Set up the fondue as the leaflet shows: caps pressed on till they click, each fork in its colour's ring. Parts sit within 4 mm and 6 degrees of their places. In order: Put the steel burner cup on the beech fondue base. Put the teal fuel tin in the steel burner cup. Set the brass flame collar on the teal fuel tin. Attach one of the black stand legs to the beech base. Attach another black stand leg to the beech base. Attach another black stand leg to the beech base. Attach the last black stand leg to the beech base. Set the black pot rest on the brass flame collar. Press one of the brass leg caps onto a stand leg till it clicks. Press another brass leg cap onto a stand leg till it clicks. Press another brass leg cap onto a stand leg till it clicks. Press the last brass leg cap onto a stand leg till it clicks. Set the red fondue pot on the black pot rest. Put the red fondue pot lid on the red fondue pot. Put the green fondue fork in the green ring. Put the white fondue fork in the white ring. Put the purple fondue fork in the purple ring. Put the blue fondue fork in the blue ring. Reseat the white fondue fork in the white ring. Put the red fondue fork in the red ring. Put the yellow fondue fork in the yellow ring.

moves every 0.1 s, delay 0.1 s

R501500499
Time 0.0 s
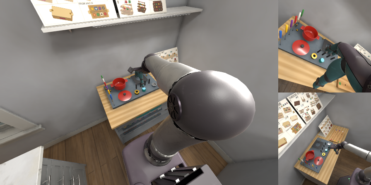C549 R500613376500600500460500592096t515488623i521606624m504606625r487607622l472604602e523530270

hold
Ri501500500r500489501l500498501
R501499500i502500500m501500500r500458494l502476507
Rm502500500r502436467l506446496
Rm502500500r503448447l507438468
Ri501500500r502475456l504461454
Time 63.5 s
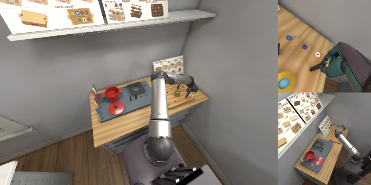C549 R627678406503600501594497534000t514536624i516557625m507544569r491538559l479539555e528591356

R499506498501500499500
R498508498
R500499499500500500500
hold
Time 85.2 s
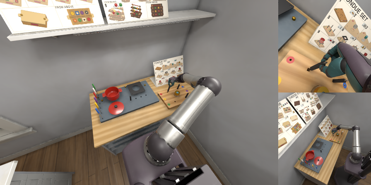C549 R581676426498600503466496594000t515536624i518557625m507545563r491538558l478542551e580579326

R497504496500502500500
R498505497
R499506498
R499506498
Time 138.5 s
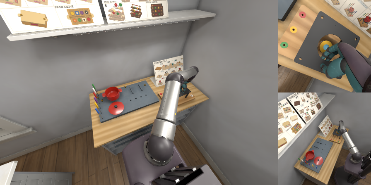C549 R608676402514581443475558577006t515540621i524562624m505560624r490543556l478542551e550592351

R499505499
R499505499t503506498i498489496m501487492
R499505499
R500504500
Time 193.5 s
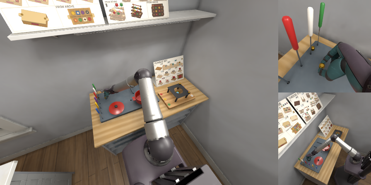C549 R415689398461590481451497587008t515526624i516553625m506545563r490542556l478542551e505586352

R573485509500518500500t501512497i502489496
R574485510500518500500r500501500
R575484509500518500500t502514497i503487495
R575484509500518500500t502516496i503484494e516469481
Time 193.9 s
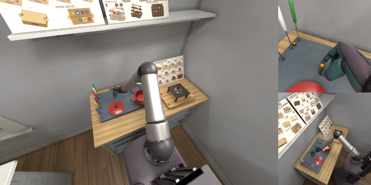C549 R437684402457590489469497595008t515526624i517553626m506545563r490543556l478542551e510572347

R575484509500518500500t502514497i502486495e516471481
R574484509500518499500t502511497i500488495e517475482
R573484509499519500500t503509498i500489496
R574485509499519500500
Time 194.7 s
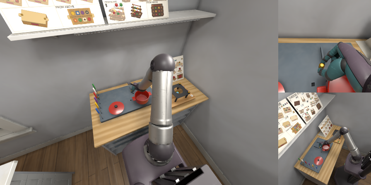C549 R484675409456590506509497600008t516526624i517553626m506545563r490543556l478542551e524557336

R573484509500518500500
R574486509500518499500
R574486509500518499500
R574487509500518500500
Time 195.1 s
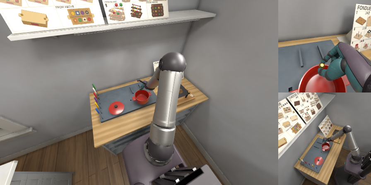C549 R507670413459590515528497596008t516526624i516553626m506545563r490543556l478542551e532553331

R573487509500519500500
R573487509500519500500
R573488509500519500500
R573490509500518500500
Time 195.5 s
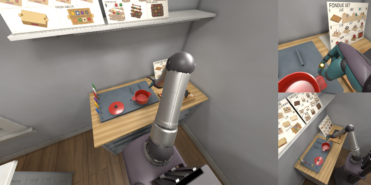C549 R530666416462590523547498588008t516526624i516553626m506545563r490543556l478542551e538551327

R574491509500518500500
R574494509500518500500
R574496509500519500500
R572500509500519500500
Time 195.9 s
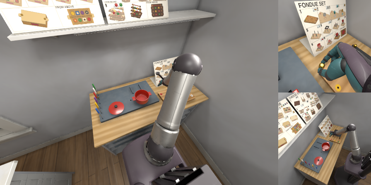C549 R554664420467590530564498577008t516526624i516553626m506545563r490543556l478542551e544552326

R570505508500518499500
R560514507500515499500t501512497i502490496
R545523505500511499500t500511498
R528524503500507500500t501513497i502488496
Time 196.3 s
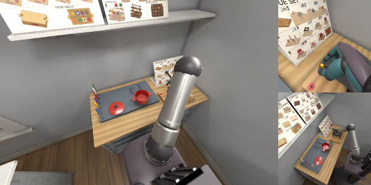C549 R575667423473590535577498564008t516526624i517553625m506545563r490543556l478542551e547556329

Rt500511498i501491497
R505507499t501510498
Ri502490496
hold
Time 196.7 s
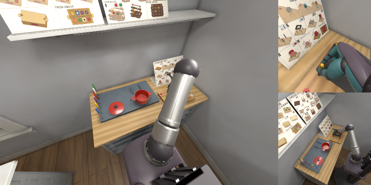C549 R581672424475590536580498560008t515527624i516554626m506545563r490543556l478542551e549561333

hold
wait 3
R498499499
hold
hold
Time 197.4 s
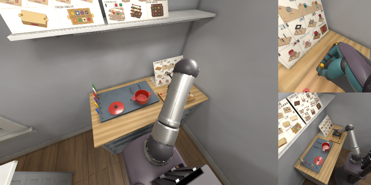C549 R581672424475590536580498560008t515526624i517554626m506545563r490543556l478542551e549561334

hold
hold
R503497500499501498500t502511497
R505497502498501497500
R505497502
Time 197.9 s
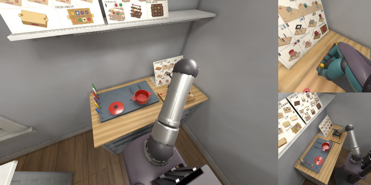C549 R580672424475590536580498560008t515526624i517554626m506545563r490543556l478542551e548561334

hold
hold
hold
hold
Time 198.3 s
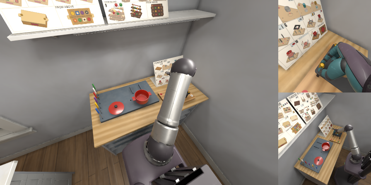C549 R582672425478591535580497559008t516527624i517554626m506545563r490543556l478542551e547561335

hold
R500501499
R500504498
R500506498499500500500
R500506498
R499506499499500501500
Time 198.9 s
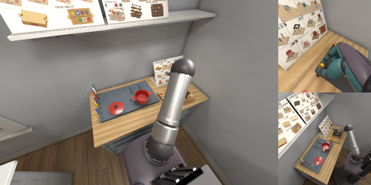C549 R582673425478591534580497559008t516527624i517554626m506545563r490543556l478542551e547562336

R499507498
R500507498
R500507499
R500506499
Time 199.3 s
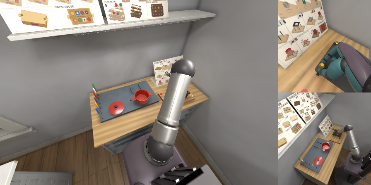C549 R582675424477591534580499559008t516527624i517554626m506545563r490543556l478542551e547563336

R499506499
R499505499
R499505499
R500504499
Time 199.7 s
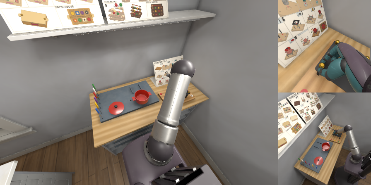C549 R582678424477591533580499559008t516527624i517554626m506545563r490543556l478542551e548565337

R500504499
hold
hold
R500499499t502512497i502488496
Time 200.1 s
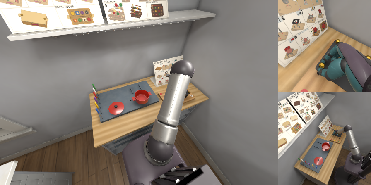C549 R582679425477591534580499559008t516527624i517554626m506545563r490543556l478542551e548565338

Rt502514496i502487495
hold
hold
Rt501513497
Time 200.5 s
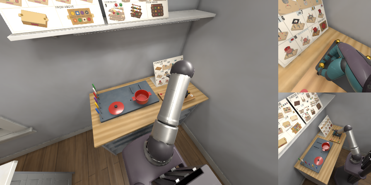C549 R582679425477591534580499559007t516527624i517554626m506545563r490543556l478542551e548565338

hold
R499499498t501510498i501490497
Rt500504499i500497499
Rt500499500i500501500
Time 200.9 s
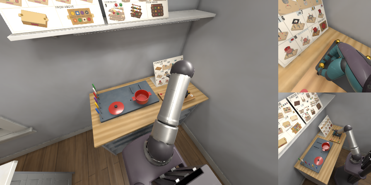C549 R582679425477591534580499559008t516527624i517554626m506545563r490543556l478542551e548565338

Rt500497500i500503500
Rt500495500i500505500
Rt500488500i499519499m500498503r500498503l501498502
Rt500491500i499517499m500499504r500499503l500499503
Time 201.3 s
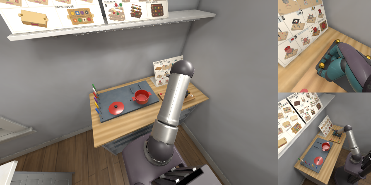C549 R582679424477591533580499559014t516523624i517558626m506545563r490543556l478542551e548565338

R500499499t499498500i498512499m500499508r500498507l501498505
Rt499505500i499503500m500499507r500500504l500499503
Rm500500506r500500504l501498503
R500499499499500499500m500500502r500500502l500499503
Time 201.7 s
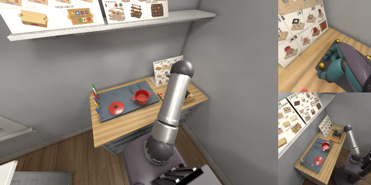C549 R582679424477591534580499559024t515519624i515573625m506543571r490541562l478540556e548565338

R498495499494499495500m500501502
R496491500487499491500r500500502
R494487501482500488500r500500502l500500501
R493485502480500486500m500500501r500499501
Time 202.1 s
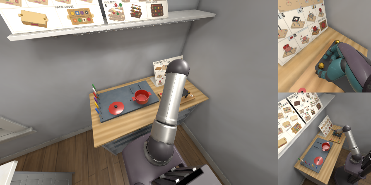C549 R582678424482595526580499560022t515521624i515573625m506544574r490541565l478539559e543565339

R494484502480500485500r500499501
R494484501481500486500
R496488500486501489500
hold
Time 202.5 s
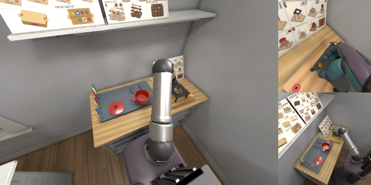C549 R581673424496600505580500560022t515521624i515573625m506543574r490540566l478539559e527566343

R499497499
R500499499499500499500
hold
hold
hold
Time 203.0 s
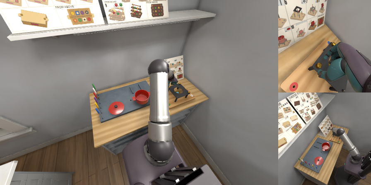C549 R580672424500600500580500560022t515521624i515573625m506543574r490540566l478539559e523568345

hold
Rt500504500i500495500
hold
Rt500504500i500495500
Rt500504500i500495500
Ri500495500
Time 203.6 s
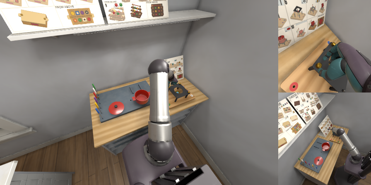C549 R580673424500600500580500560015t515525624i515568626m506543574r490540566l478539559e523568345

Rt500503500i500495500
Rt500503500i500494500
Rt500504500i501494500
Rt500504500i501494500
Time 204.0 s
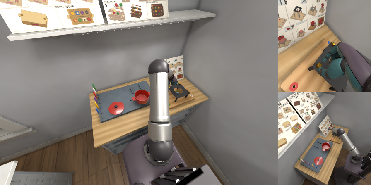C549 R580673424500600500580500560009t515529624i515562626m506543574r490540566l478539559e523568345

Rt500504500
Rt500504500
Rt500504500i500499500
Rt500504500
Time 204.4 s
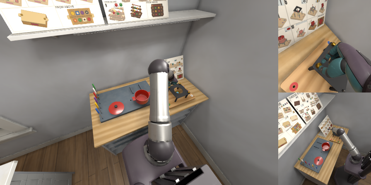C549 R580673424500600500580500560001t515534624i516557626m506543574r490540566l478539559e523568345

Rt500504499i501494498
R500500499t500502500i500499500
R500503499
R500505499t499500501i499503501
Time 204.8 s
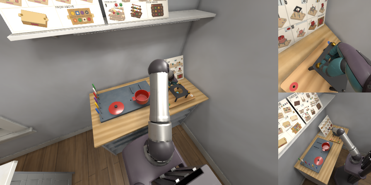C549 R580673424500600500580500560000t516538624i517554625m506543574r490540566l478539559e523568345

R500506499
R500506499
R500507499
R500507499
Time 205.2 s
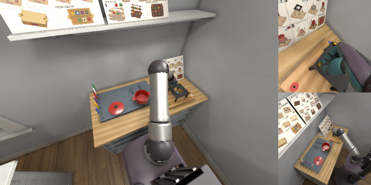C549 R580675424500600500580500560000t515537625i516556626m506543574r490540566l478539559e523569345

R500508499
R500510498
R500511498
R499513498t501500499
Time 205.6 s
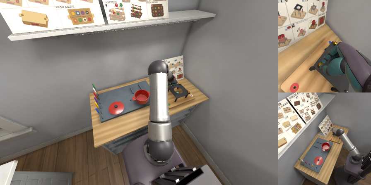C549 R581675425501600501580499560000t514537625i516557626m506543574r490540566l478539559e523570347

R499515498
R500500499
R500499498t502501500i500499499
hold
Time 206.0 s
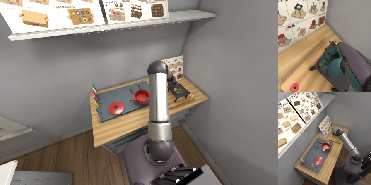C549 R581676425501600501580499560000t514536624i516557626m506543574r490540566l478539559e523570347

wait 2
Ri500498500
R500499498t502500500i500501500
R499494498t502499500
R499489498
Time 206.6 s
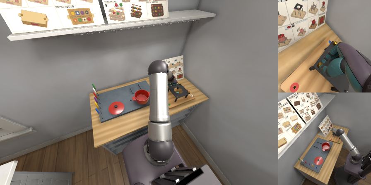C549 R581675424500600500580500560000t515536624i516557625m506544574r490540566l478539559e523570346

R499484499t500499500
R500484499
R500488499t499500500
Rt499500500
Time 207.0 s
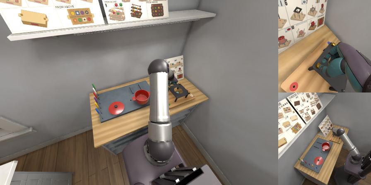C549 R580671424500600500580500560000t516535624i516558625m506544574r490540566l478539559e522567344

hold
hold
hold
B500503500
B500511500
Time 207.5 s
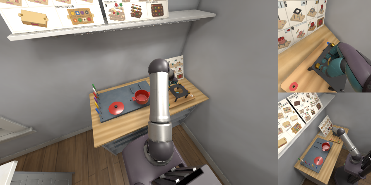C549 R580670424500600500580500560000t515535624i516558625m506544574r490540566l478539559e523567344

B500521500
R498498497500500500500 B500532500
R498498498 B500542500
B500551500
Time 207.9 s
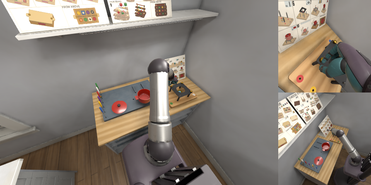C549 R580671424500600500580500560000t515535624i516558625m506544574r490540566l478539559e523567344

B500557500
B501562500
B501566500
B500568500
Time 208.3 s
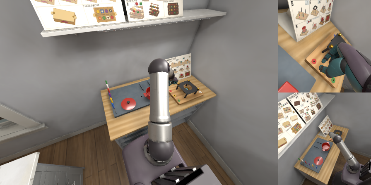C549 R580670424500600500580500560000t515535624i516558625m506544574r490540566l478539559e526567345

B500568500
B500566500
B500563501
B500558501
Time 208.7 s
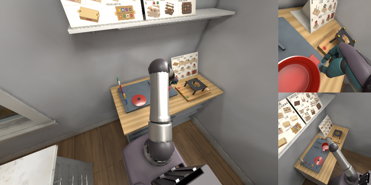C549 R581670424500600500580500560000t515535624i516558625m506544574r490540566l478539559e526567345

B501551500
B501543500
B500534500
B500524500
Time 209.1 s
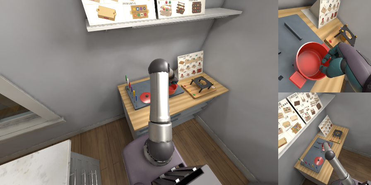C549 R581670424500600500580500560000t515535624i516558625m506544574r490540566l478539559e525567345

B500513500
hold
hold
hold
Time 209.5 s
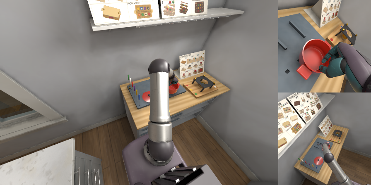C549 R581670424500600500580500560000t515535624i516558625m506544574r490540566l478539559e523567344

hold
hold
hold
hold
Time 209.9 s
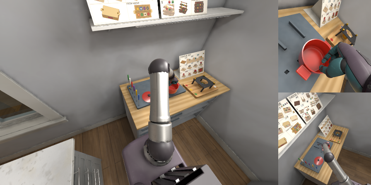C549 R580670424500600500580500560000t515535624i516558625m506544574r490540566l478539559e523567344

R481495501499495497500t500494500i499506500
R462491502498490494500t500492500i499508500
R442486503497485491500
R432484502497483489500
R428483500496481488500t500499500
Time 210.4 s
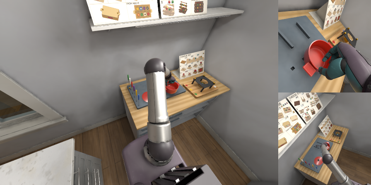C549 R571668425505600498575497566010t515529624i515564625m506544574r490540566l478539559e515565342

R426483499496481487500
R426483498496480487500
R426483497496480488500
R427484496496481488500
